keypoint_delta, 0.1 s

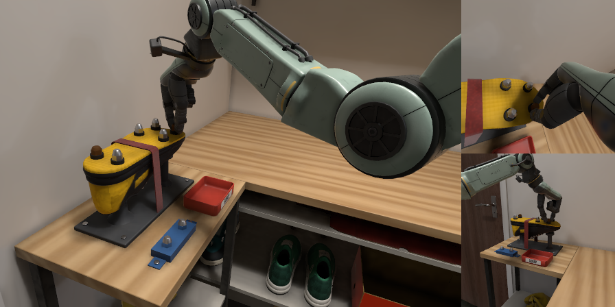R -109 213 647, 0 100 0, -50 0 87, 4, tips 17 40 148, 22 73 150, 8 54 75, -13 52 67. Camera 386, 3 39 92, 100 -9 0

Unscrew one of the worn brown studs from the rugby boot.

R500500500498500504503500497t500500499i500499500m500500500r500500500
